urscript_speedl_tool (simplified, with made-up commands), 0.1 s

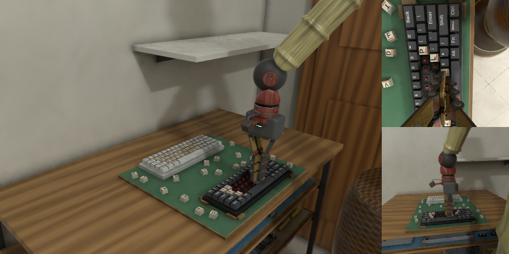R 199 453 796, 0 100 0, 75 0 -66, 0. Camera 512, 1 37 93, 100 -2 0

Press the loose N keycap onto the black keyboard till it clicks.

speedl(in_tool([0.000, 0.004, 0.047, 0.00, 0.00, 0.00]), a=5)
rq_move(255)
